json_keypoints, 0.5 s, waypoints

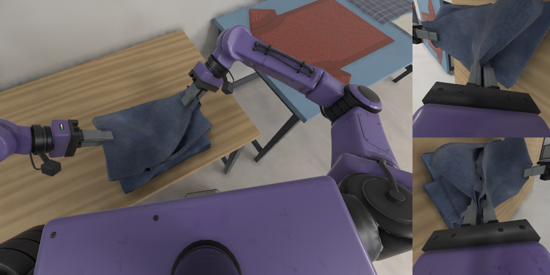R 442 -1 980, -25 67 -70, -23 66 72, 14. L 350 249 978, 24 -67 -70, -24 66 -72, 9. Base. Head -9 66. Camera 110 -9 1428, 40 -6 -91, -15 -99 0
{"right": {"points": [472.0, -82.0, 1063.4, 446.2, -12.3, 967.6, 438.3, 10.2, 992.2]}, "left": {"points": [321.2, 329.6, 1061.9, 347.0, 258.2, 967.8, 353.9, 239.1, 988.7]}, "base": [0.0, 0.0, 0.000], "head": [-0.150, 1.150]}

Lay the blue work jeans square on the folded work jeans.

{"right": {"points": [473.9, -85.4, 1018.2, 447.6, -13.3, 925.0, 441.2, 4.5, 944.5]}, "left": {"points": [321.6, 333.5, 1016.5, 348.0, 260.9, 923.8, 353.9, 244.6, 941.7]}, "base": [0.1, 0.0, 0.000]}
